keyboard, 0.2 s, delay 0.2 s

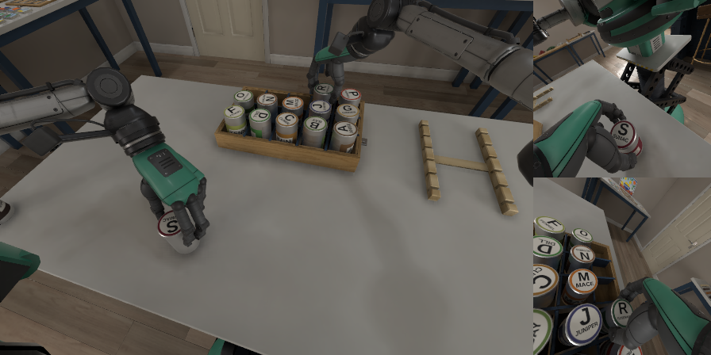R 126 343 527, -1 100 2, -59 -2 81, 43, tips 15 15 124, 24 74 126, 7 74 126, -10 43 56, -22 42 51. L -172 358 177, -15 96 -24, -85 0 53, 56, tips 15 -10 125, 24 -82 126, 6 -80 125, -10 -40 66, -21 -39 60. Base. Head 17 43. Camera 1245, -4 79 61, 100 5 0

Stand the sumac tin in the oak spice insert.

R> x15 L> x14 thumb 0 -2 0 index 0 3 0 middle 0 3 0
